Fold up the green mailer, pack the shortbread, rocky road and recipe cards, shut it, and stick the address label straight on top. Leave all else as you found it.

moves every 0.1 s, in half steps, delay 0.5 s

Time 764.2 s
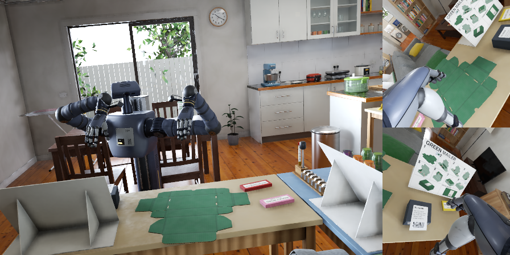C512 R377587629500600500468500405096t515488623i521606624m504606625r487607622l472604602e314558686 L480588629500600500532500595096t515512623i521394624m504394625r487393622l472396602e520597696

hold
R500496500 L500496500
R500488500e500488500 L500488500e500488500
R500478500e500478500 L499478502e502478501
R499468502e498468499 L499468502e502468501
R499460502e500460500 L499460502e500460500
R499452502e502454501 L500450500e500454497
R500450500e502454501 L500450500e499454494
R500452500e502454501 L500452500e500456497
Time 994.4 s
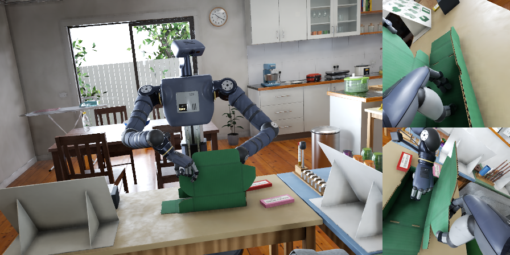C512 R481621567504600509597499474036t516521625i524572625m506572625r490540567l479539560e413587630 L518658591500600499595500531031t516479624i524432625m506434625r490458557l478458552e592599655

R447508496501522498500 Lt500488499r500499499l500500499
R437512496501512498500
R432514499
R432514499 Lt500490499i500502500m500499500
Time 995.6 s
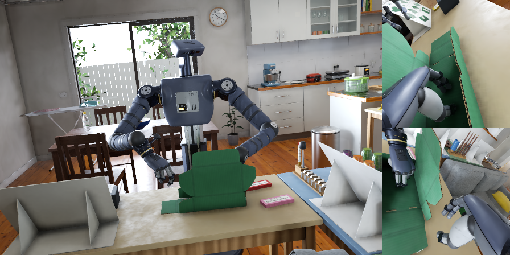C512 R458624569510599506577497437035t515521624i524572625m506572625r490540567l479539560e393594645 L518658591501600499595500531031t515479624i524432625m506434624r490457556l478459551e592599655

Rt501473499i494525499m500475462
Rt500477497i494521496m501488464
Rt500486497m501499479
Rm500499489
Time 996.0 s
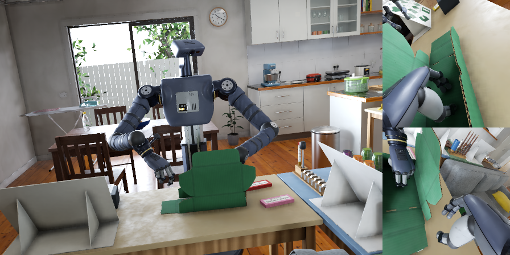C512 R458624569509599507577497437039t514518625i523576627m506568623r490540567l479539560e393594645 L518658591501600499595500531032t516479624i524432625m506433624r490458558l478459552e592599655

Ri499502499m500499495
hold
Lt500489499i499503500m500502500
Rm500500499 Lt500488499r500500499
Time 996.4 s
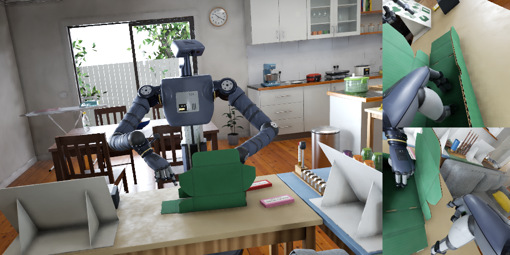C512 R458624569509599507577497437069t515490623i516604625m506545580r490540567l479539560e393594645 L518658591501600499595500531032t516479624i524432625m506433624r490458558l478459552e592599655

R501508496500498500500t500511502i499494501 Ll500500499
R496522505497494500500t501516501i500488501 Lr500499498
R493536512497490500500t500516498i500490500 Lt500490499i500502500m500499500
R492540517496488499500t500511493 Lt500492499
R493540518496488499500t501512485i500493489 Lt500493499i500501500m500498500r500500501
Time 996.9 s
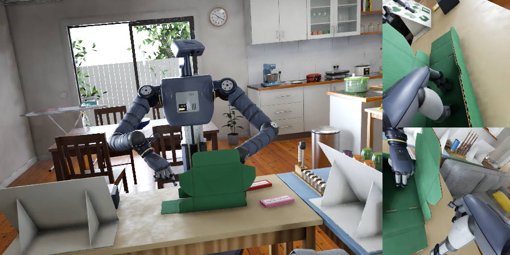C512 R458624569509599506577497437071t515487623i515602625m506544575r490540567l479539560e393594645 L518658591501600499595500531031t515479624i523432625m506434624r490458558l478459552e592599655

R492540517494490501500t501510485i500490483 Lr500501501l501500501
R493540515494490501500t500505491i501491483e484508523 Lr500501502l501501502
R495538516496488499500t499504497i500500502r500500499l500500499 Lt500491499i500502500
R493538518496488499500t499500500i500503504 Lt500489499i500503500m500502500r499500500l500499500
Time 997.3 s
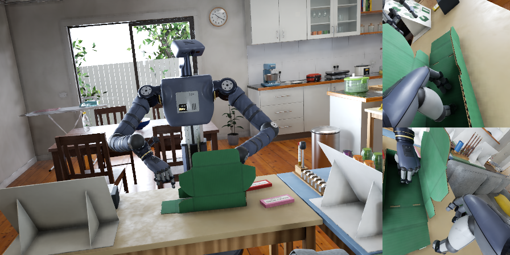C512 R457629573509600504581495442046t515506621i515590626m506544574r490540567l479539560e391596648 L518658591501600499595500531031t515479624i524432625m506434624r490457556l478459551e592599655

R492540517496488499500t500501501i500497498 Lt500487499r500499498l500499499
R492538517496490499500t500506500i501489491m500500498r500500498l500500498 Ll500499498
R493538512497490500500t501511498i502485491m500500497r500500497l501500497 Lt500489499
R495536509497492500500t501511498i502490496m500500497r500500497 Lt500491499i499502500m500499500
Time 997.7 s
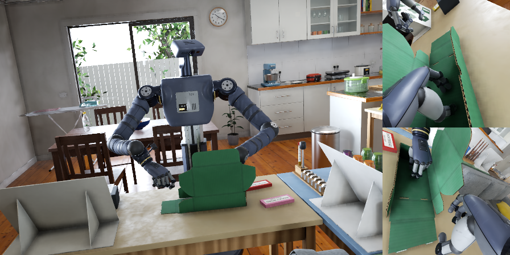C512 R455636577509600501585493448031t516515608i516579609m506544574r490540567l479539560e389598652 L518658591500600499595500531032t515479624i524432625m506433624r490458558l479459553e592599655

R498534506497494500500t500495499i499507501m500500502r500500502l500500502 Lt500493499i500501500m500498501
R497530503m500500502r500500502l500500502 Lt500494499m500497501r500501502l500501502
R498530499500498500500t500491500m500500503r500500502 Lt500495499i499500500r500501503l501501503
R500528497m500500501r500500501l500500501 Lr500501503
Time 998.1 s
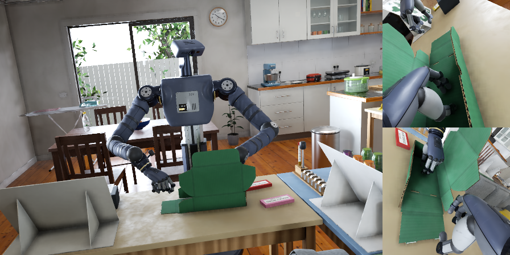C512 R453645582509600497590490457021t516521608i517571607m506544572r490540564l479539558e386601658 L518658591501600499595500531030t516479624i524432625m506435624r490457557l478458551e592599655

R501526496 Lt500492499i500501500m500500499
R502526494 Lt500488499i500502500m500502499r499500500
R501528496 Lt501485498i500504500m500503499r499499498l500500498
R501524496 Lt501484497m500504499
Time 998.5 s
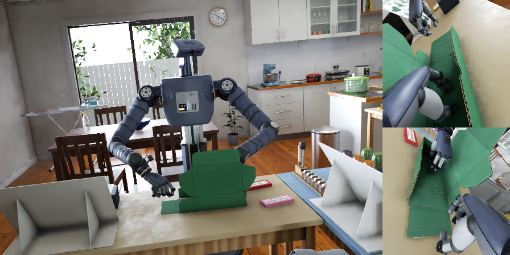C512 R452651584509599495591490460028t516517607i516577608m506544574r490540565l479539559e386602661 L518658591501600499595500531032t516479624i524432625m506433625r490458558l478459553e592599655

R499514494 Lt500485498m500502500r500499497
R499506494 Lt500487498l500499499
Lt500491499i499502500m500498501l500499499
Lt500494500i499501500m500497501
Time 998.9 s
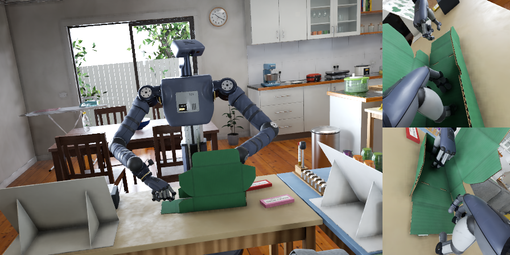C512 R453656584509599495591490460029t516516607i516578608m506544574r490540566l478539559e388604661 L518658591500600499595500531031t516479624i524432625m506434624r490458559l479459554e592599655

Lt500496500i499500500m500497501
Lt500498500i500499500m500497500r500501502l501501502
R499514494 Lm500498500r500501503l501501503
R498526493 Lr500501504l501501504
R499530494 Lt500495500i500501500m500501500l500501502
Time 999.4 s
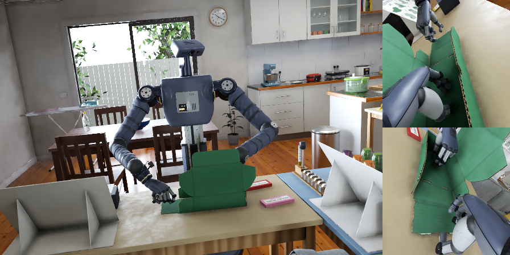C512 R452657584509599496591490460029t516516607i516578608m506544574r490540566l478539559e388604662 L518658591500600499595500531027t515476623i524433625m506436624r490457557l478458551e592599655

R499526494 Lt501491499i500503500m500503499r500500499l500500499
R507516495 Lr500499497
R511508496 Ll501499498
R517508498 Lr500499498l500499498
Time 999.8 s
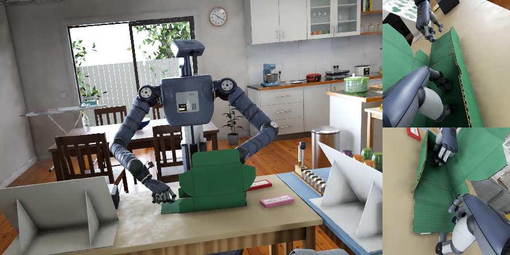C512 R452659584509599496591490460029t516516607i516578608m506544574r490540566l478539559e389605662 L518658591500600499595500531029t515476623i523432624m506432624r490458559l479459553e592599655

R518508497 Lt500492499r500499498
R515506497498500490500 Li499502500
R511502499492498475500 Lm500499501
R508498499489498468500 Lt500493500
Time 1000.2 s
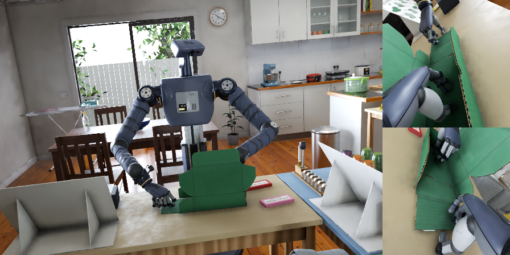C512 R452662584509599495591490460030t516516607i516578608m506544574r490540566l478539559e390605662 L518658591500600499595500531028t515476623i524432624m506434624r490458559l478460554e592599655

R507498498488500467500
R508498496488500467500t502503499
R508498496486500466500t503503499 Lt501494500i500501501r500501500
R510496498488500464500 Lt500495500i500500501m500499500r500501501l501500501
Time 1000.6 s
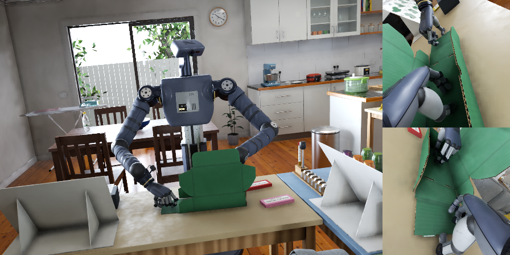C512 R454662584514599493591485461031t515514607i516578608m506544574r490540566l478539559e390607664 L518658591500600499595500531028t515476623i523433624m506435623r490457556l478459552e592599655

R508498499489500466500 Lt500496500r500501502
R514494498492500478500t503503499 Lt500497500i500499500m500498500r500501502l501501502
R522486498499500494500t503503499 Lt500498500i500498500r500501503l500501503
R529476495503500503500t503503499 Lr500501503
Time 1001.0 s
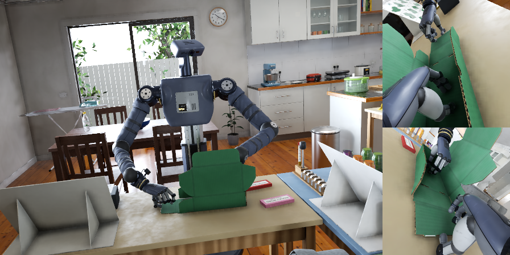C512 R455660584534593485586463464031t514514607i516578608m506544574r490540566l478539559e391610669 L518658591501600499595500531028t515476624i523433624m506434624r490457556l478459551e592599655

R537472496503500505500 Lt500496500i500499501l500501502
R541474497505500504500 Lt501492500i500500501m500502500l501500500
R542480498506500505500e492490488 Lt501490499i500501501r500499498l500499498
R544486499505500507500t504501500 Lt501491499l501499498
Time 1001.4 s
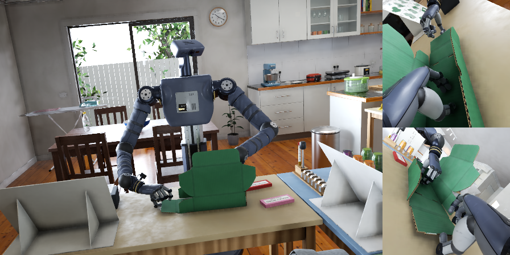C512 R454656584551583477576444467030t515515607i516578608m506544574r490540566l478539559e393613674 L517658591501600499595500531029t515477624i523433624m506432624r490458559l479459553e592599655

R534484496503500505500 Lt501493499i501500500r500500497l500499498
R504486495505500509500t501500500 Lt500495500i500499500m500499500r499500498
R466490491506500515500 Lt500497500m500498500r499500500
R447482470507504513500t499500500 L503540505r500500502l500501502
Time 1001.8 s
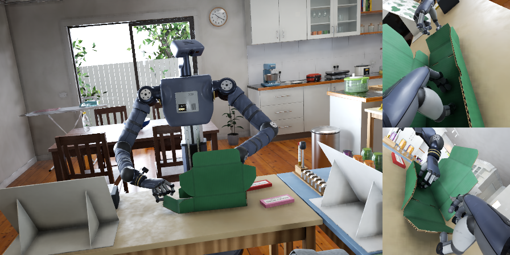C512 R459649584547586479579449466028t516518606i516578608m506544574r490540566l478539559e391611672 L518658591501600499595499531029t515477624i523434625m506433624r490459561l479460555e592599655

R451466443507508511500 Lr500500503
R460480437501512511500t498499500 Lt500495500
R470510448497516513500 Lt500493499i500501500m500502500r500500499l501500500
R473528457494520513500 Lt500491499r500499498l501499498
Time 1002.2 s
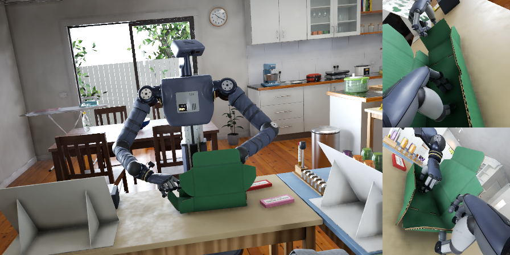C512 R462646584541590482582456465028t518517607i516578608m506544574r490540566l478539559e387608669 L518658591500600499595500531028t515476624i524433625m506433624r490458558l478459553e592599655

R473530460493520515500 Lr500499497
R481522472494514511500 Lt500492500l500499498
R493512484 Lr500499498
Lt500493500m500499500
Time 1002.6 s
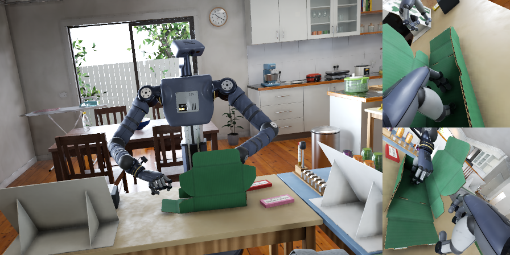C512 R452641576533593482583463459028t517517607i516578608m506544574r490540566l478539559e386603663 L518658591501600499595499531029t515477624i523433624m506432624r490459561l478460555e592599655

Lt500495499i500500501
Lt500496500r500501501l500501501
Rt507503502i500505502m500500502 Lr500501502
Rt532519503i500522507m499503521r500497508l501500503 Lm500499500r500501502l501501502
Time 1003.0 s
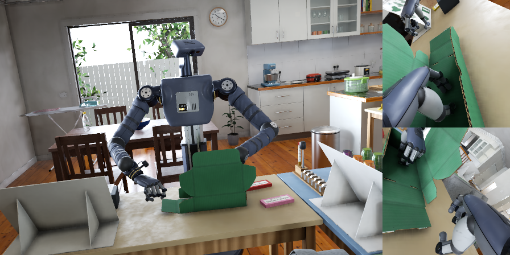C512 R446646569521594475581469450029t516517607i516578608m506544574r490540566l478539559e386603663 L518658591501600499595499531028t515477624i523433624m506434624r490458558l479459553e592599655

Rt548539495i504547502m498538549r497515541l499502519
Rt545557480i509553490m498592537r492563552l490529543
Rt518563468i510540483m499600507r493597526l480571531
Rt491552470i507517489m500566482r495585493l482576506
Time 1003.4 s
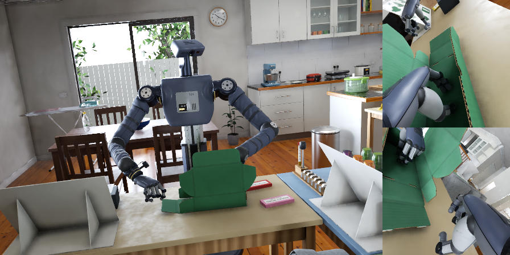C512 R446646568521594474581469450029t518517607i516579608m506544575r490540566l478539559e386603663 L518658591501600499595500531029t515477624i523434625m506433624r490458558l478459553e592599655

Rt488528480i503505495r499546478l488548487
Rt490510494i501498501m500500499l499516490
Rt495496507i502492508m500464518r501489508l501500500
Rt490487516i502480516m501412506r504436519l505473513
